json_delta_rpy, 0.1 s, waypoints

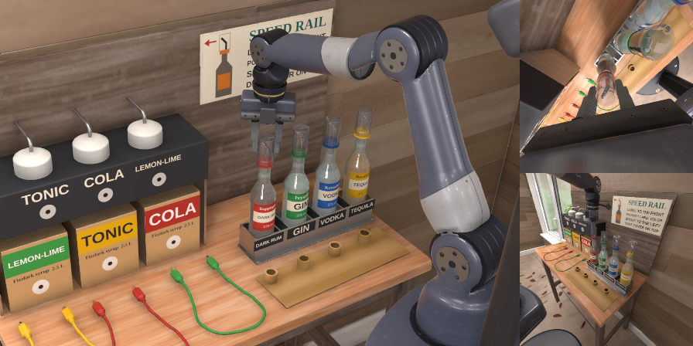R 563 -69 276, 1 0 -100, -81 -59 0, 35. Base. Camera -289 1112 1125, 50 -68 -53, -79 -61 5

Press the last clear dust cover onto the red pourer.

{"arm": {"position": {"x": 0.0, "y": 0.5, "z": 0.5}, "rotation": {"roll": -0.2, "pitch": 0.1, "yaw": 0.4}, "grip": 0.47}, "base": {"forward": 0.5, "left": 0.2, "turn_left": 0.0}}
